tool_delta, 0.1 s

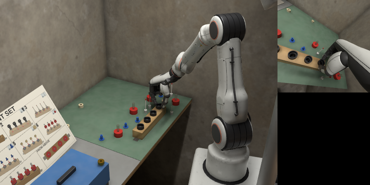R 97 889 1453, 0 100 -1, -73 1 68, 15, tips 21 41 177, 22 90 178, 9 64 89, -15 61 79, -31 59 72. Base. Camera 959, 0 49 87, 100 1 0

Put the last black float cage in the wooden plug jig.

R500500505500500500486t501500500i500499500m500499501r500501500l501499501 B500500500
